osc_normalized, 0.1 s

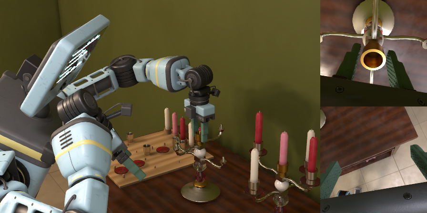R 401 -179 354, 54 20 -82, 34 -94 0, 110. L 598 240 228, 0 0 -100, 52 -86 0, 41. Base. Camera 493 -1256 928, -2 93 -37, 100 0 -4

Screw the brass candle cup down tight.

[0.000, 0.000, 0.000, 0.000, 0.000, 0.000, -1.00, 0.000, 0.000, 0.000, -0.001, 0.001, 0.332, 0.26, 0.000, 0.000, 0.000]
